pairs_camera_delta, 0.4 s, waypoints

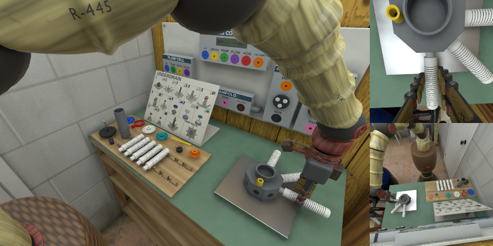R 358 230 540, 5 83 55, 63 -45 63, 26. Base. Camera 571, -3 -83 -56

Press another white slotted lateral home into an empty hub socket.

position x=-14 y=-6 z=+10 rotation rx=+1.3 ry=-0.8 rz=+1.1 grip=-8 | base forward=+0 left=+0 turn_left=+0.0
